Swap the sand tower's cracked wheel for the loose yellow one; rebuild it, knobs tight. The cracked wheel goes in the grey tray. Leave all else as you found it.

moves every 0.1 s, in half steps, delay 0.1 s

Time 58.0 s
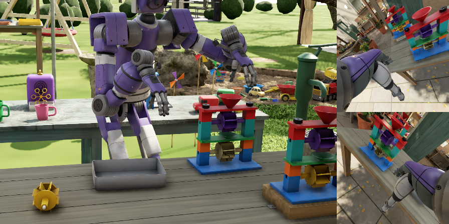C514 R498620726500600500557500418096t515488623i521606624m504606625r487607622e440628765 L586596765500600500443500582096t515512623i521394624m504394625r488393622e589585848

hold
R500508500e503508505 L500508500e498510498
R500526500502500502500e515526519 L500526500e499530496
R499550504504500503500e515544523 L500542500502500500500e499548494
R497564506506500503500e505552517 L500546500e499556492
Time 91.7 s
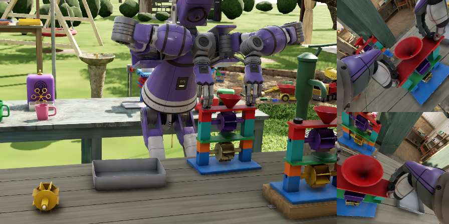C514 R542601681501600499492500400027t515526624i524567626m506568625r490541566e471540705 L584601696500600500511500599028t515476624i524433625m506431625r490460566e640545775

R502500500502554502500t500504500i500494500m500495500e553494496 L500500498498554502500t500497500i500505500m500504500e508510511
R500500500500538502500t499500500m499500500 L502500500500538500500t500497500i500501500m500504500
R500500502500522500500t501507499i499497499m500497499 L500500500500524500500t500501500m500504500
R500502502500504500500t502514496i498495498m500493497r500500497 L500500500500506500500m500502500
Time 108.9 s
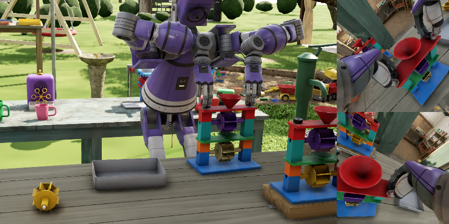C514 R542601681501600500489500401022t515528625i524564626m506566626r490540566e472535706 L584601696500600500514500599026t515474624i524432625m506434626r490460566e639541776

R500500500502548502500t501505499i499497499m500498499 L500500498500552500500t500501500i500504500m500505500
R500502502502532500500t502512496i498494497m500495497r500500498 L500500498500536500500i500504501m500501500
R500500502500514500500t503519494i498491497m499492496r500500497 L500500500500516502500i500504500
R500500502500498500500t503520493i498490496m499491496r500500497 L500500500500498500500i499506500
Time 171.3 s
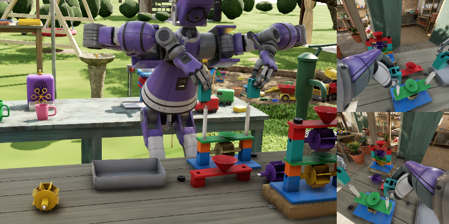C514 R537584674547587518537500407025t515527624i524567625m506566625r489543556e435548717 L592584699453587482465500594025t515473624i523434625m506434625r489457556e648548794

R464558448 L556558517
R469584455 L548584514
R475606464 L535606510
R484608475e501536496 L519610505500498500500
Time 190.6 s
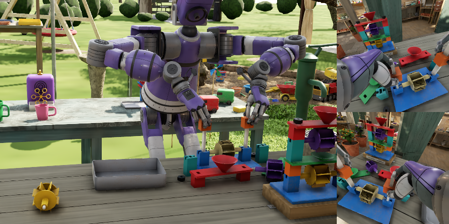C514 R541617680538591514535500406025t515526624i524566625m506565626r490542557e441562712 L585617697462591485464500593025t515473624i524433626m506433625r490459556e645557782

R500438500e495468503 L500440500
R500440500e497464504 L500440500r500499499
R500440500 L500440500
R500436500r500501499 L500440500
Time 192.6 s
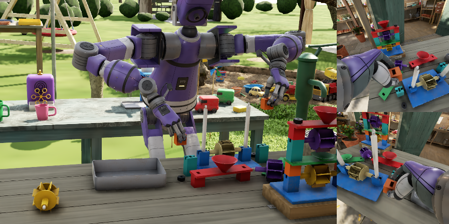C514 R519641685538591515537500407025t515526624i524566625m506565626r490543556e425570724 L604603704462591485464500593025t515473624i524433626m506433625r490457555e650554801

R498564502
R498544500
R500526500
R500516500
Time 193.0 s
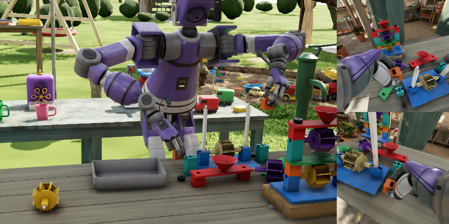C514 R519651685537591516538500407025t515526624i524566625m506565626r490543556e427575723 L604603704462591485464500593025t516473624i524433626m506433625r490457555e650554801

R500508500
hold
hold
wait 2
R502510498498498502500
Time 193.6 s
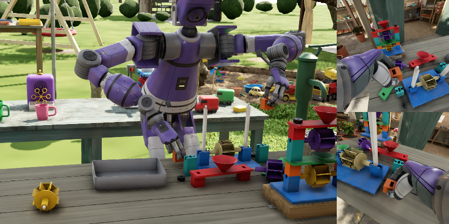C514 R519652685537591515538500407025t515526624i524566625m506565626r490543556e427576723 L604603704462591485464500593025t516473624i524433626m506433625r490457555e650554801

R502520498495496503500
R502524500
R502518500t500516496i499493498m500491497
R500510500t500505499i500498499m500497499 L500500500500502500500
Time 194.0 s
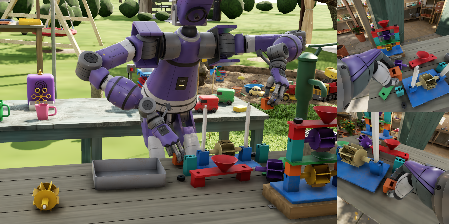C514 R519657685536592514540499408025t515526624i524566625m506566626r490543556e429578723 L604603704462591485464500593025t516473624i524433626m506433625r490457555e650554801

Rt500499500i500501500m500501500
Rt500499500m500501500
Rt500499500i500502500m500502500
Rt500498500i500503500m500502500
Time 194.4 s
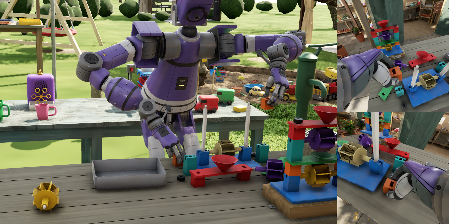C514 R519657685536592514540499408029t515524624i524568625m506567626r490543556e429579723 L604603704462591486465500594025t516473624i524433626m506433625r490457555e650554801

Rt500495500i500506500m500507500r500499502
Rt500493500i500507501m500508500r500499505
Rt500495500r500497506
Rm500503499r500498506
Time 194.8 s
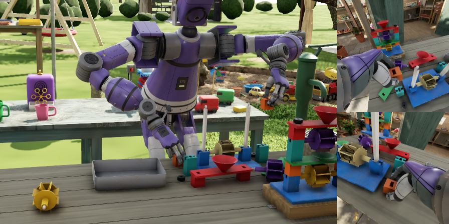C514 R519657685536592514540499408042t514518624i524575626m506575626r490541560e429579723 L604603704462591486465500594025t516473624i524433626m506433625r490457555e650554801

Ri500501500r500499505
R496488497t501500500e498484498
R489472494t501498500i500502500m500502500r500500502
R481446493500500502500t500493500i500508500m500507500
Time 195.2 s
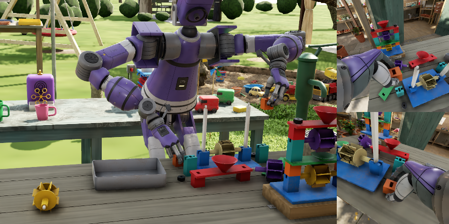C514 R518654684536592514539498408045t515517624i524576626m506577625r490540565e428576723 L604603704462591486465500594025t516473624i524433626m506433625r490457555e650554801

R477426494497500504500t500487500i500513500m500513500r500500501
R488402496493502505500t500484500i500516499m500516500
R502394502493504507500t500483500i500516500m500517500
R515388506493504509500t500488500i500512500
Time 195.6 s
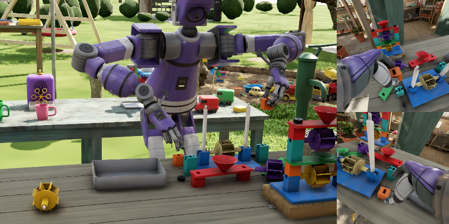C514 R515636683533594510538496408080t515499625i524595626m506595625r490540566e423568727 L604603704462591486465500594025t516473624i524433626m506433625r490457555e650554801

R525388510491504509500m500506500e505460493
R532388513491502509500
R540390516490502511500
R550398518490504511500
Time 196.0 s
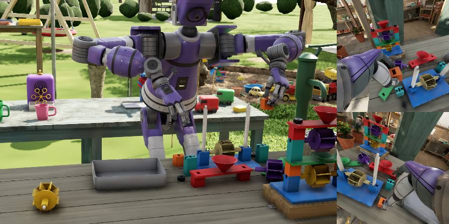C514 R521613685527596503536492407093t515493624i524601626m506600625r490540566e426560724 L604603704462591486465500594025t516473624i524433626m506433625r490457555e650554801

R561408522491504509500
R575424526491504509500e580446444
R585448527491504509500e596446440
R589484526491504509500e606462442
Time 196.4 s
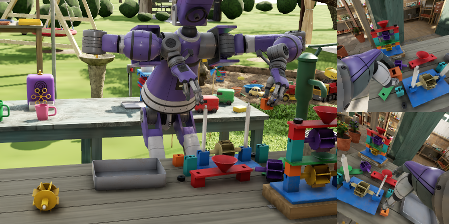C514 R535597690521598495534488407093t515493624i524601626m506600625r490540566e441550713 L604603704462591486465500594025t516473624i524433626m506433625r490457555e650554801

R590516520493504507500
R581552513495502505500
R571578509495502503500
R558596503495502503500e581550472
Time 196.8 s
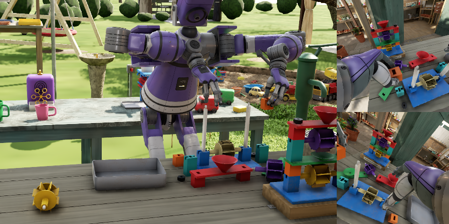C514 R552606693516598490532486406093t515493624i524601626m506600625r490540566e463552703 L604603704462591486465500594025t516473624i524433626m506433625r490457555e650554801

R547602497493502503500e572552481
R533598493495500503500e552550488
R521582493496500501500
R513566494498500502500
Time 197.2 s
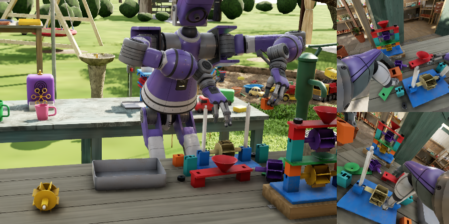C514 R560626692513598487532484407093t515493624i524601626m506600625r490540566e475562701 L604603704462591486465500594025t516473624i524433626m506433625r490457555e650555801

R509542495
R505528495
R502518498498502500500 L500500500
R500508498
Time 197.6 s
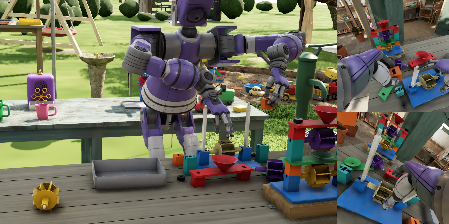C514 R561633691513598486532482407093t515493624i524601626m506601625r490540566e477567700 L604603704462591486465500594025t516473624i524433626m506433625r490457555e650555801

R500504500500500500500
hold
hold
hold
R500512498
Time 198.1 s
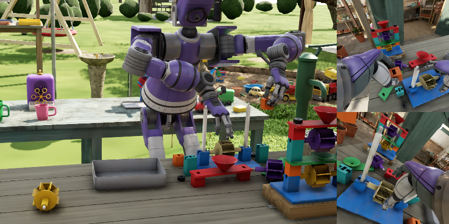C514 R561633691513598486532482407093t515493624i524601626m506600625r490540566e477567700 L604603704462591486465500594025t516473624i524433626m506433625r490457555e650555801

R503526496e508510501
R505542495e514518502
R507550493
R505550493
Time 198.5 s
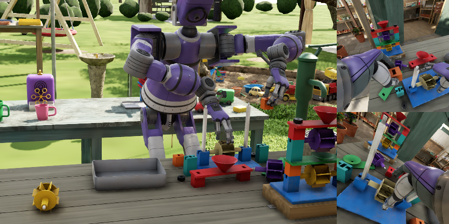C514 R562641690513598486532483407093t515493624i524601626m506600625r490540566e479571701 L604603704462591486465500594025t516473624i524433626m506433625r490457555e650554801

R505538495t500502500i500498500m500497500
R505524497t500504500i500496500m500495500
R502518498t500504500i500496500m500495500
Rt500504500i500496500m500495500
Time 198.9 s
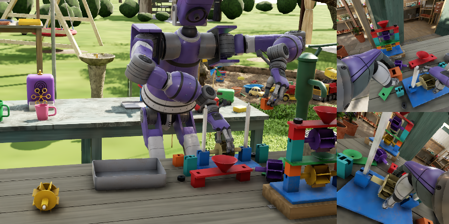C514 R563647689513598486532482407085t515497625i524597626m506596625r490540566e480575701 L604603704462591486465500594025t516473624i524433626m506433625r490457555e650554801

Rt500504500i500496500m500495500
Rt500504500i500497500m500495500
Rt500504500i500497500m500501500
Rt500504500i500497500 Lt502481494i498511496
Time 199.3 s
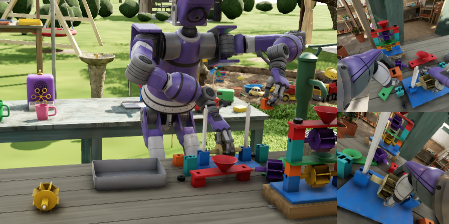C514 R563647689513598486532482407077t515501625i524593626m506593625r490540566e480576701 L604603704462591486465500594025t516473624i524433626m506433625r490457555e650554801

Rt500499500i500501500m500499500
Rt500507500i500497500m500495500r500500499
Rt500516501i499493501m500490500r500500497
Rt501523499i499489500m500488499
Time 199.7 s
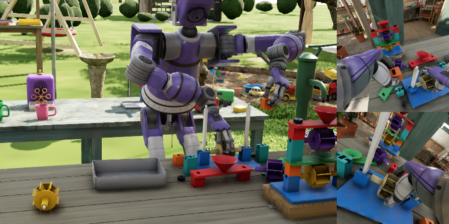C514 R563647689513598486532482407072t515504625i524592626m506592625r490540565e480576701 L604603704462591486465500594025t516473624i523433625m506433625r490457555e650554801

R500502500t501520499r500500497
Rt501519498i500490500m500488499r500500497
Rt501520498i500489500m500487499
Ri499489500r500500497
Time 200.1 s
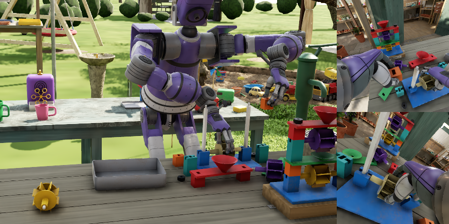C514 R563647689513598486532483407060t515512625i524589626m507584625r490540561e480576701 L604603704462591486465500594025t516473624i523433625m506433625r490457555e650554801

Rt501521497i499485499m499491499
Rr500501497
hold
R500498498
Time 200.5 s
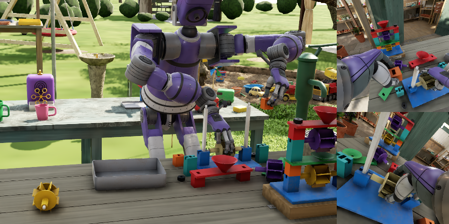C514 R563647689513598486532482407055t514513624i524587625m506580624r490541557e480576701 L604603704462591486465500594025t516473624i523433625m506433625r490457555e650554801

Rt502519497m500496500r500501499
hold
R500498500
Rr500501499
hold
R500492500
R500482500
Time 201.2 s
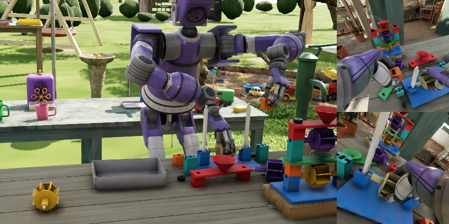C514 R563647689513598486532482407055t514513624i524586625m506580625r490543556e480575701 L604603704462591486465500594025t516473624i523433625m506433625r490457555e650554801

R502468498502502500500e501474496
R503454494504502503500e503466496
R505440479506504503500e501456496
R507430455509508505500e501450496
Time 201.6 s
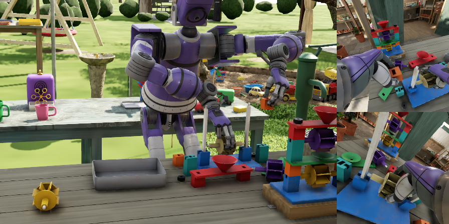C514 R563639688512598487531484406055t514513624i524586625m506580625r490543556e480569701 L604603704462591486465500594025t516473624i523433625m506433625r490457555e650554801

R498430433513510506500e492448499
R484438419515510506500e486454500
R463452413513508506500e471468502
R442470416509508505500e459478504
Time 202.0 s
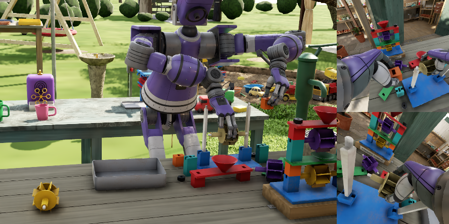C514 R561626674507600496525494403055t514513624i524586625m506580625r490543556e477560700 L604603704462591486465500594025t516473624i523433625m506433625r490457555e650555801

R423480423506506503500t503520497i498487500m500496499e442486507
R408498439504504501500e429494511
R400506452502502500500
R394508463
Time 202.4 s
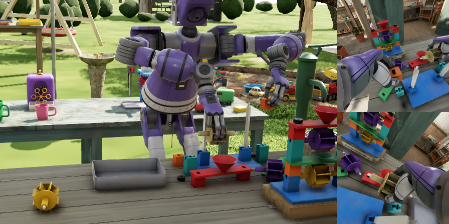C514 R545623660505600500521499402055t515513624i523587625m506580624r490543556e463558703 L604603704462591486465500594025t516473624i523433625m506433625r490457555e650554801

R395514475
R390514479e414506533
R393516483498498500500e421502536
R391514483
